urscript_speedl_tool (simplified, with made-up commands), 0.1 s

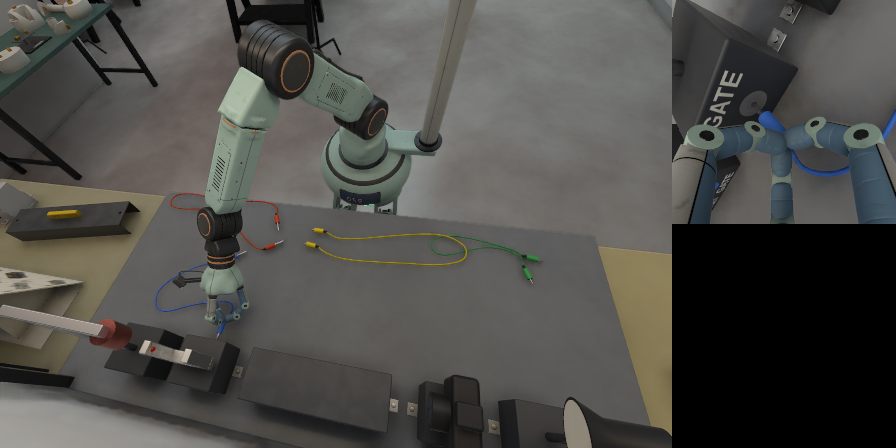R -341 712 193, -14 73 -67, 14 68 72, 1, tips 0 -6 130, 9 3 133, -9 3 134. Base. Camera 753, -8 84 54, 100 9 0

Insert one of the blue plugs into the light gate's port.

speedl(in_tool([0.000, -0.017, 0.014, 0.00, 0.00, 0.00]), a=5)
rq_move(255)
set_thumb([0.000, 0.000, 0.000])
set_index([0.000, 0.000, 0.000])
set_middle([0.000, 0.000, 0.000])
set_base([0.000, 0.000, 0.00])
